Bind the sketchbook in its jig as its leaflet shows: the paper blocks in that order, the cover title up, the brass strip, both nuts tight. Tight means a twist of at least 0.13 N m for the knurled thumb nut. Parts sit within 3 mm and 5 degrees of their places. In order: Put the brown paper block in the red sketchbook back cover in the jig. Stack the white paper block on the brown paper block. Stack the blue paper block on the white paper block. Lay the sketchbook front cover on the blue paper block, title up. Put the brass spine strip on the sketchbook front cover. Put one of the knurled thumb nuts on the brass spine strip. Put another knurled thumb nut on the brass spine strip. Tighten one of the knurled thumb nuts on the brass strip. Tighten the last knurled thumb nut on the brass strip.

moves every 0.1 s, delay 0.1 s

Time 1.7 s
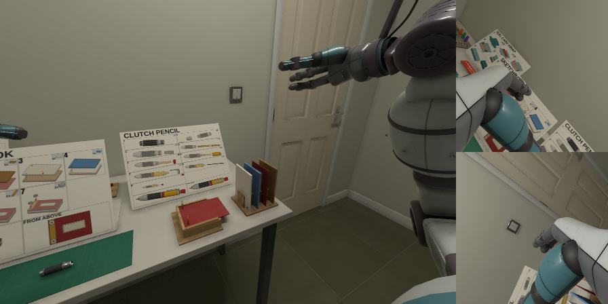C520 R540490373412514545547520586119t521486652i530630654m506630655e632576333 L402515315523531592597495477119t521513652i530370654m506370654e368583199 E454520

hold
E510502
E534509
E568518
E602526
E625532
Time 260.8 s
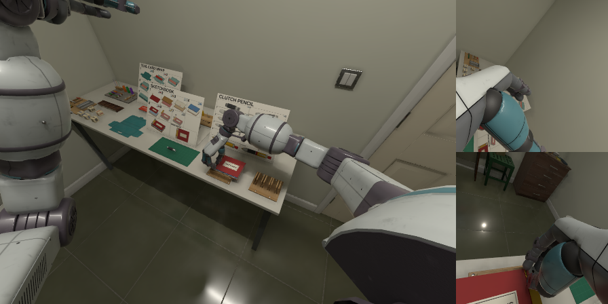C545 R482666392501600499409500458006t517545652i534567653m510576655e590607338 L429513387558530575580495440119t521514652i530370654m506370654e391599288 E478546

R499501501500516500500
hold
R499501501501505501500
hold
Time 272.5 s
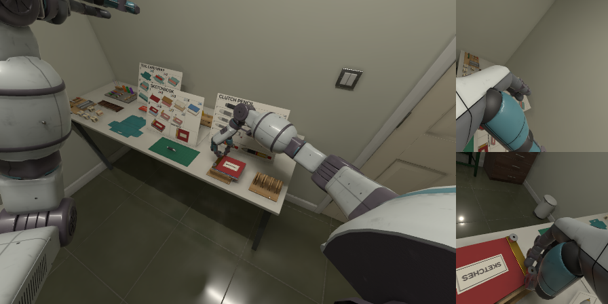C545 R491665409502600499400502498008t521544652i533573654m508572653e592615330 L429513387558530575580495440119t521514652i530370654m506370654e391599288 E478546

R499499499502547501500t502517494i498492497m500493497e512529465
R499500498502547501500t502514495m500494497
R499499499502546500500t502512496i499493498m500495498
R498499499501547500500i499494498
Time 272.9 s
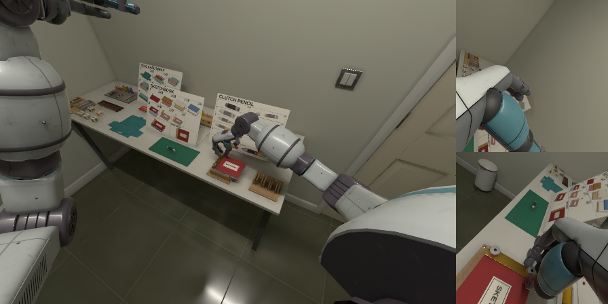C545 R491665409500600499415501553009t521544652i533574654m508572653e595623321 L429513387558530575580495440119t521514652i530370654m506370654e391600288 E478546

R498499499501549500500t502511497
R498500499501551499500
R498499500501551499500
R498499500501551498500
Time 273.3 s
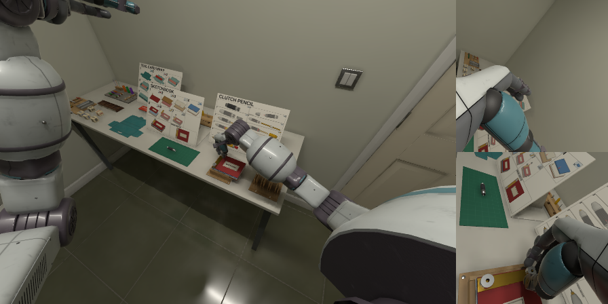C545 R491666409499600498475501597010t521543652i533574654m508572653e581637310 L429513387558530575580495440119t521514652i530370654m506370654e391599288 E478546

R499499500501551498500
R498499500501552498500
R498499500501552497500m500496498
R498499500500541497500
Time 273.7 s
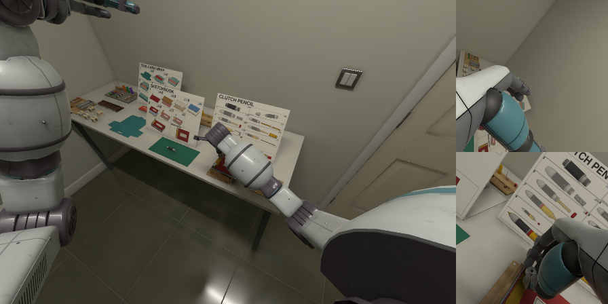C545 R491666409498600499544502590010t521543652i533574654m508572653e556643308 L429513387558530576580495440119t521514652i530370654m506370654e391599288 E478546

R498499500500521497500
R500499500500507498500
R501499500
hold
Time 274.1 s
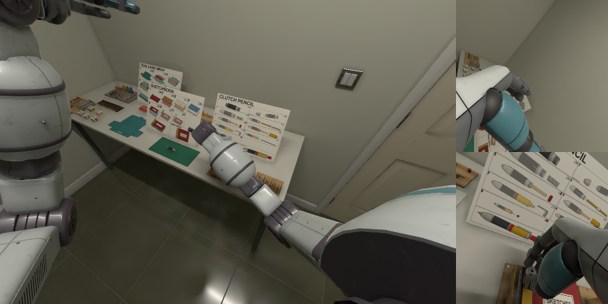C545 R490666409499600500567501574010t521543652i533574654m509572653e549643308 L429513387558530575580495440119t521514652i530370654m506370654e392599288 E478546

Rt502506498i499496499m500497499
hold
R500500500500499500500t501503499i500498499m500499499
R500499500500498500500t500501500i500499500m500499500
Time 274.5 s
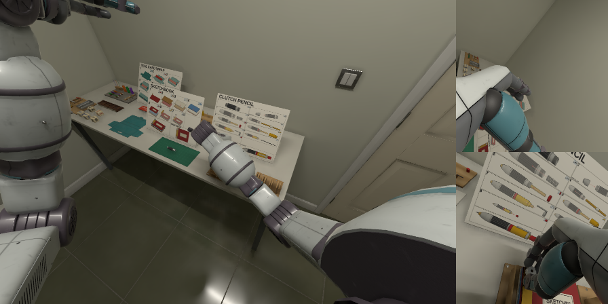C545 R490666409500600500567500574010t521543652i533574654m509573654e548643308 L429513387558530576580495440119t521514652i530370654m506370654e392599288 E478546

R500499500500488500500t499500500i500501500m500501500e518500501
R501498500500470500500t500499500
R501498500500455500500i500501500m500501500
R502497499500449501500t500499500i500501500m500502500e564492500
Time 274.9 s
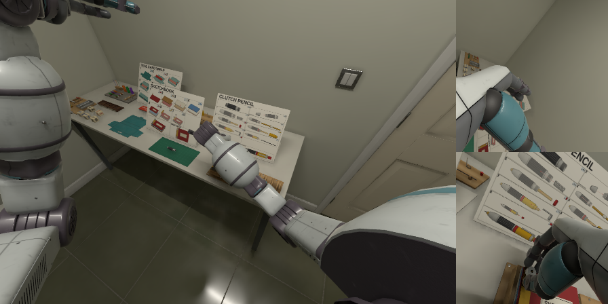C545 R491665409501600500552500585013t521541653i533575654m508574654e556643308 L429513387558530575580495440119t521514652i530370654m506370654e392599288 E478546

R501497499500448501500t500498500i500503500m500503500
R502499499500448501500i500502500
R501500500499449502500
R501500501499449502500t500499500m500502500
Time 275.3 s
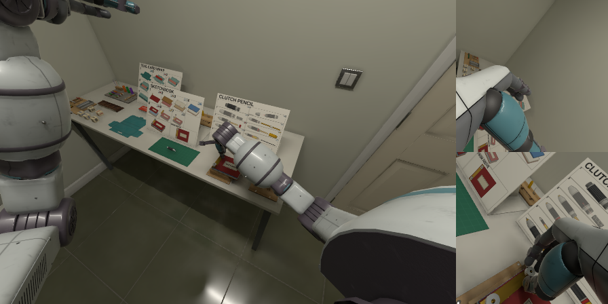C545 R491665409503600500475500597018t521539653i533578654m509577654e584635312 L429513387558530575580495440119t521514652i530370654m506370654e391600288 E478546

R501499501499450503500t500499500
R502499501499451502500i500501500
R502499501498453502500t500498500m500501500
R501499502498454502500
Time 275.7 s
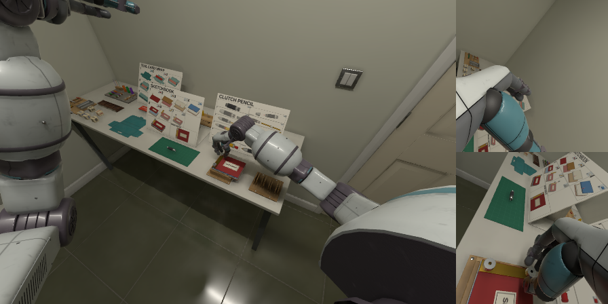C545 R491665409502600501419501559020t521538653i533578654m509578654e596623321 L429513387558530576580495440119t521514652i530370654m506370654e391599288 E478546

R500500502498453502500i500501500
R500500501498451501500e477483528
R499500501498450501500
R498499501498449501500
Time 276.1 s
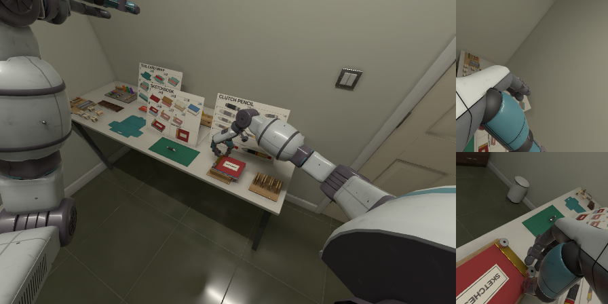C545 R492665409501600501400501497022t521537653i533579654m509579654e589615332 L429513387558531576580495440119t521514652i530370654m506370654e391599288 E478546

R498499501499449500500
R498499501499448499500
R499501501499448499500
R498501501499449499500
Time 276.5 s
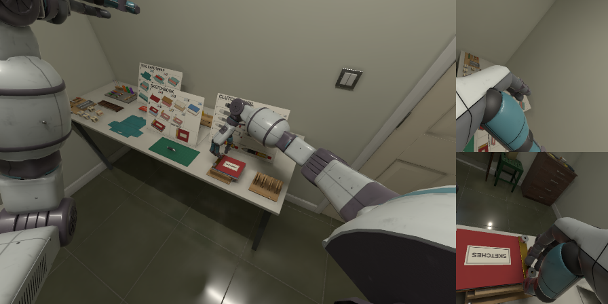C545 R491665410499600501420500440022t521537653i533579654m509579654e576609341 L429513387558531576580495440119t521514652i530370654m506370654e391599288 E478546

R499501500499453498500
R499500500499470498500
hold
hold
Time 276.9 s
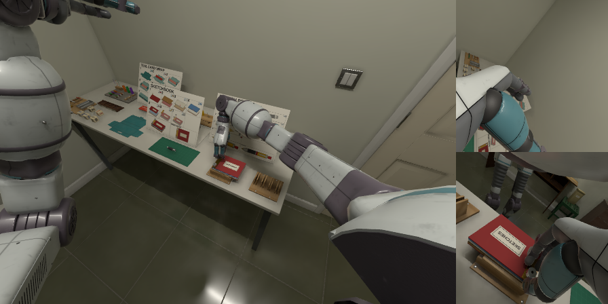C545 R491665410499600500469500405022t521537653i533579654m509579654e559601349 L429513387558530576580495440119t521514652i530370654m506370654e392599288 E478546

hold
Rt501499500i500501500m501501500
Rt501503500i500497500m501497500
R499500500500502499500i500496500m500496500
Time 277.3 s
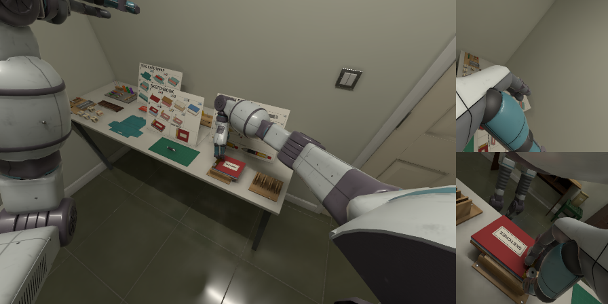C545 R491665410500600500470500405022t521536653i533579654m509579654e558600349 L429513387558530576580495440119t521514652i530370654m506370654e391599288 E478546

hold
R501500500500506500500t500503500i500496500m500496500
R501500499500521501500
R501501499501539500500t500503500
